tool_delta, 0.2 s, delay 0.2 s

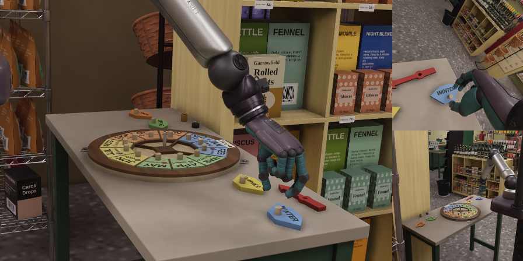R 173 372 1003, 0 100 0, 86 0 -50, 32, tips 15 23 125, 24 70 125, 6 70 125, -10 41 66, -22 39 60. Base. Camera 437, 1 26 97, 100 -5 0

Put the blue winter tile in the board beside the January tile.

R497505514500500500501t499499500i500501500m500500500l500500500 B500500500
